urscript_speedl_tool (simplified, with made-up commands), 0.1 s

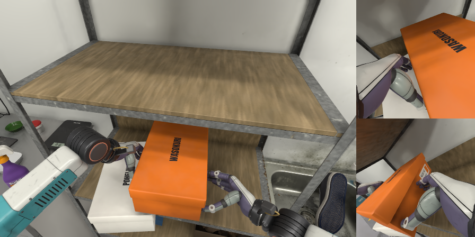R 82 522 324, -96 24 11, 12 0 99, 93, tips 14 -11 122, 22 104 119, 4 106 123, -13 106 120, -28 101 98. L -119 518 396, 33 93 -14, -9 -12 -99, 93, tips 13 10 122, 21 -105 118, 4 -105 123, -12 -106 119, -28 -102 98. Camera 720, 0 62 78, 100 0 0

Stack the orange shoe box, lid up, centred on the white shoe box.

right: speedl(in_tool([0.059, 0.034, 0.200, 0.22, 0.00, 0.02]), a=5)
right: rq_move(21)
right: set_thumb([0.000, 0.000, 0.000])
right: set_index([0.000, 0.000, 0.000])
right: set_middle([0.000, 0.000, 0.000])
right: set_ring([0.000, 0.000, 0.000])
right: set_little([0.000, 0.000, 0.000])
left: speedl(in_tool([-0.196, 0.003, -0.087, 0.05, 0.08, -0.20]), a=5)
left: rq_move(0)
left: set_thumb([0.000, 0.000, 0.000])
left: set_index([-0.005, 0.019, -0.001])
left: set_middle([0.000, 0.000, 0.000])
left: set_ring([0.000, 0.000, 0.000])
left: set_little([0.000, 0.000, 0.000])
